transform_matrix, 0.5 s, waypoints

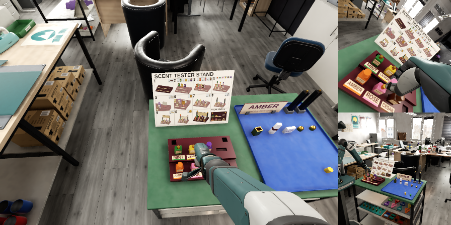R 73 484 130, 0 0 -100, 6 100 0, 10, tips 20 33 124, 16 59 125, 3 58 124. Base. Head 87 53. Camera -56 248 776, 3 61 -80, 100 -5 0
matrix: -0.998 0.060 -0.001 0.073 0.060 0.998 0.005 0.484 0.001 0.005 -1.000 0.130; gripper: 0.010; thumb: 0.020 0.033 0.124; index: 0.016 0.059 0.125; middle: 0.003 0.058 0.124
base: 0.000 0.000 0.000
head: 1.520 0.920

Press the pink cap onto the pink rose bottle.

matrix: -0.999 0.038 0.012 0.070 0.039 0.997 0.065 0.484 -0.010 0.065 -0.998 0.124; gripper: 0.000; thumb: 0.018 0.051 0.117; index: 0.020 0.045 0.120; middle: 0.004 0.053 0.122
